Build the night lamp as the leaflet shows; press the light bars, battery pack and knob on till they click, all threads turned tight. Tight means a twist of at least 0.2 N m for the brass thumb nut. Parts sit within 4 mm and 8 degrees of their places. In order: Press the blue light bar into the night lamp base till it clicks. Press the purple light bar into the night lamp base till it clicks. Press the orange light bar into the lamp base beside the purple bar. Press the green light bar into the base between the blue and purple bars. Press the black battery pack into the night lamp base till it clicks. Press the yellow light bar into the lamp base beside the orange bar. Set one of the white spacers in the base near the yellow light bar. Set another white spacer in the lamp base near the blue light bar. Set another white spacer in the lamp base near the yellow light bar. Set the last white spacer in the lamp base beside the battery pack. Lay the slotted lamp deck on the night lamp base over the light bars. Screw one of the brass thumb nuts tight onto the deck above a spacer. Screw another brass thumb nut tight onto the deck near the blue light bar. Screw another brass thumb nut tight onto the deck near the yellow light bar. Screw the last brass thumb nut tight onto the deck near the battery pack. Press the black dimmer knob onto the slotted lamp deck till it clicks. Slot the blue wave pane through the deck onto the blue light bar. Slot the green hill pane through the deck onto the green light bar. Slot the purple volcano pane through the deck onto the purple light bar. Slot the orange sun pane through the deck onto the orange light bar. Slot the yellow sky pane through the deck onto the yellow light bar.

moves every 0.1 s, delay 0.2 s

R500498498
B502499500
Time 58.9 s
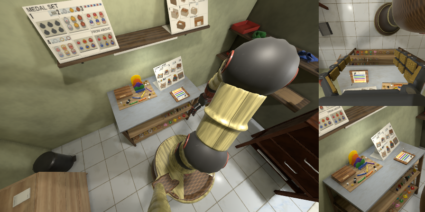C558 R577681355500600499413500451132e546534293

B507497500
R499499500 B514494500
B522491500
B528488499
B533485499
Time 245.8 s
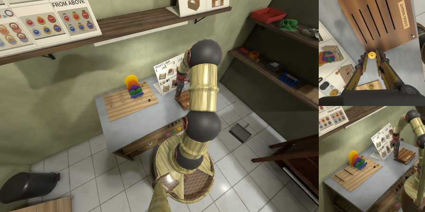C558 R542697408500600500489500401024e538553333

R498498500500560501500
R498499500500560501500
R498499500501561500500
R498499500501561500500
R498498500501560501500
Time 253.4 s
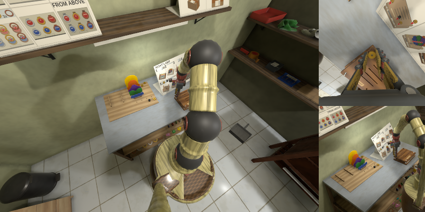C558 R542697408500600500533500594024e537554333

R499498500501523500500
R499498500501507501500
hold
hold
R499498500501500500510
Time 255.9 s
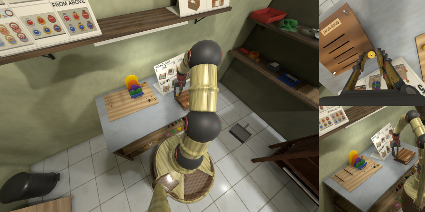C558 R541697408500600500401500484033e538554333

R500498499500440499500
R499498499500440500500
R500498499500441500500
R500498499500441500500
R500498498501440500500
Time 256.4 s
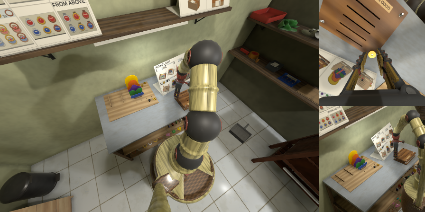C558 R542697408500600500472500404033e538554333

R500499498501440500500
R499498499500441499500
R499498499500454499488
R499498499500478500500
hold
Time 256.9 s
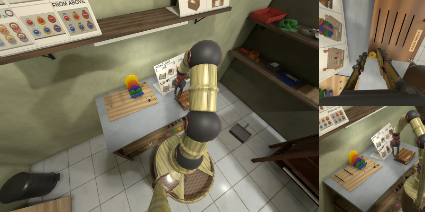C558 R541697408500600500577500436033e538554333

R500498499501500500500
hold
R499498500
R499498500500513500500
R499498500500537500500
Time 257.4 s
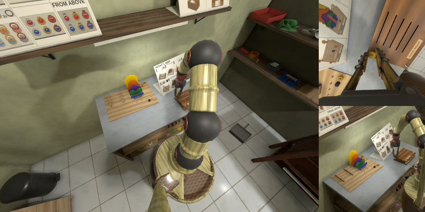C558 R542697408500600500580500439024e537554333

R499498500500554501500
R499498500501560501500
R499498500501561500500
R499498500500561500500
R499498500500561501500
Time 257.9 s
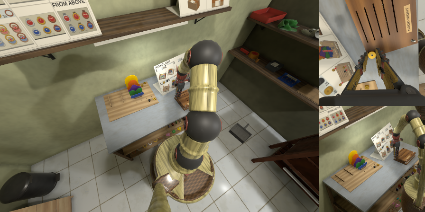C558 R542697408500600500500500400024e538554333

R499498500501560501500
R499498500501560500500
R498498500501561500500
R498498500501561501500
R498498500501561501500
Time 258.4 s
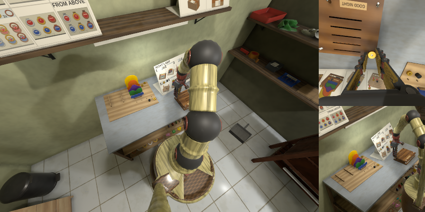C558 R542697408501600500410500456024e537554333

R499498500500561501500
R498498500500560501500
R498498500501560501500
R498498500501561500500
R498498500501561500500
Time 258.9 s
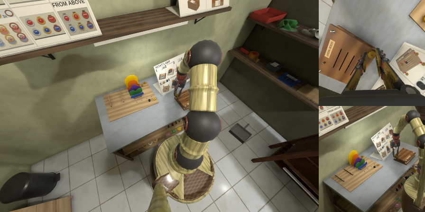C558 R542697408500600499415501553024e537554334

R498498500501561501500
R498498500501561501500
R499498500501560501500
R499498500501560501500
R499498500501561500500
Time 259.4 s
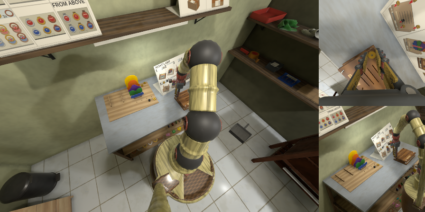C558 R542697408500600499511501599024e537554334

R498498500501548500500
R498498500501523500500
hold
R499498500
R499498500501501501500
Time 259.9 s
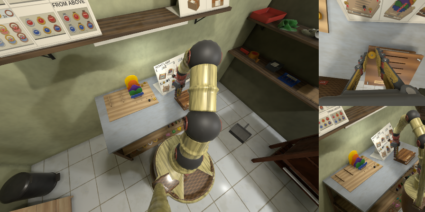C558 R541697408501600499577500564024e537554333

hold
hold
R499498500500500500509
hold
hold
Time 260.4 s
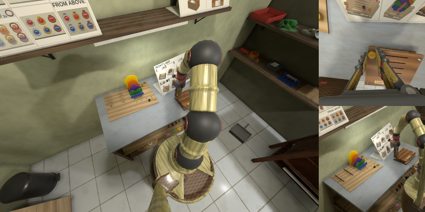C558 R542697408500600500577500564024e538554333

hold
hold
hold
R500498499501487500500
R500498499501463500500
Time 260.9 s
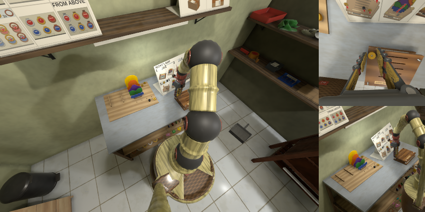C558 R542697408500600500577500564033e538554333

R499498498500446500500
R499498498500441499500
R500498499500441499500
R500498499500441500500
R500499499500440500500
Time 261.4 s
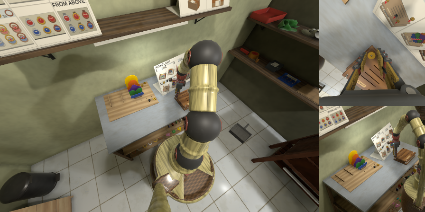C558 R542697408500600500496500600033e538554333

R500499498500440500500
R500498498500440499500
R500498499500441499500
R499498499500441500500
R499498499500440500500
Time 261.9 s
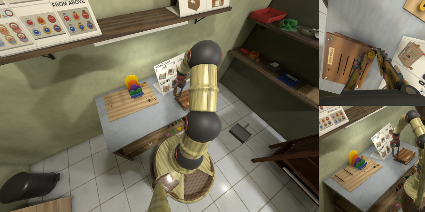C558 R542697408500600500408500539033e538554333

R500498499500440500500
R500498499500440499500
R500498499501441499500
R499498499501441500500
R500498498500440500500
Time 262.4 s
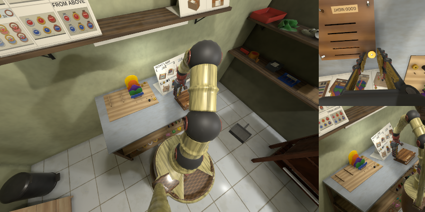C558 R542697408500600500418500443033e538554333

R500498498500440499500
R500499499500441499500
R499499499500441500500
R499498499500440500500
R500498499500440500500
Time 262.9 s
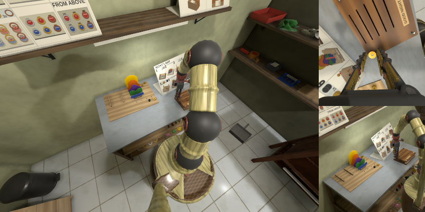C558 R542697408500600500516500401033e538554333

R500498498500454500467
R500498498501478500500
hold
R499498499500500500500
hold
